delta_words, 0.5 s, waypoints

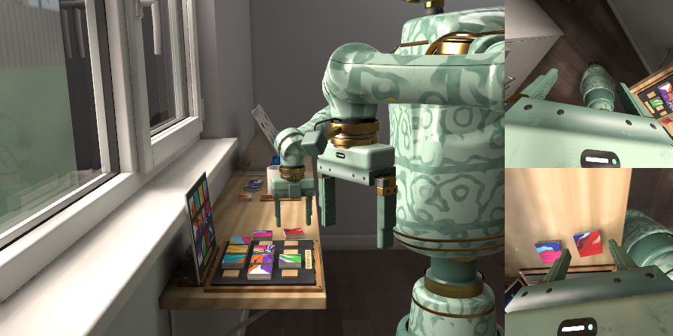R 92 437 1412, -1 100 0, 100 1 7, 70. L 135 240 735, 0 100 0, -50 0 87, 110. Base. Camera 480, -1 20 98, 100 4 0

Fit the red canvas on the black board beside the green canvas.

R right 1 down 25 near 1 close 27 L right 0 B500500500
